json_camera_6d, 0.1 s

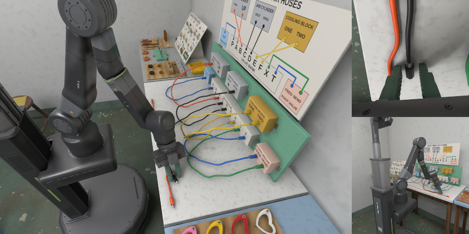R -5 223 678, 20 93 32, 89 -31 34, 25. Base. Camera 1439, 0 -74 -68
{"arm": {"position": [-0.005, 0.223, 0.678], "rotation": [-0.409, -0.218, 0.886, 0.890, -0.309, 0.335], "gripper": 0.025}, "base": [0.000, 0.000, 0.000]}

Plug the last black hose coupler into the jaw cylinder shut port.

{"arm": {"position": [-0.005, 0.224, 0.678], "rotation": [-0.409, -0.218, 0.886, 0.890, -0.309, 0.335], "gripper": 0.000}, "base": [0.000, 0.000, 0.000]}
